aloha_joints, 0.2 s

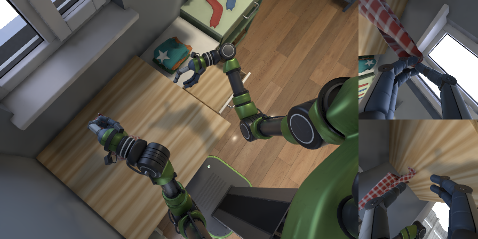R joints 31 7 100 85 -90 122, 536 -254 982, 25 68 -69, -54 -49 -69, 49, tips 0 -34 145, 12 33 147, -12 32 147. L joints -21 9 140 -39 -62 -133, 591 123 1231, 84 -11 -53, 50 50 71, 0, tips 0 2 140, 12 -9 145, -12 -2 143. Torso joints 646. Base. Camera 285 133 1918, 15 -24 -96, -79 -61 3
[-0.362, 0.160, 2.448, -0.689, -1.086, -2.315, 0.00, 0.000, 0.002, 0.140, 0.012, -0.009, 0.145, -0.012, -0.002, 0.143, 0.548, 0.124, 1.753, 1.484, -1.575, 2.122, 0.39, 0.000, -0.034, 0.145, 0.012, 0.033, 0.147, -0.012, 0.032, 0.147, 0.646, 0.000, 0.000, 0.000]

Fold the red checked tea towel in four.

[-0.369, 0.174, 2.446, -0.723, -1.108, -2.257, 0.00, 0.000, -0.012, 0.132, 0.012, 0.008, 0.137, -0.012, 0.007, 0.138, 0.549, 0.091, 1.762, 1.559, -1.610, 2.001, 0.39, 0.000, -0.034, 0.145, 0.012, 0.033, 0.147, -0.012, 0.033, 0.147, 0.646, 0.000, 0.000, 0.000]
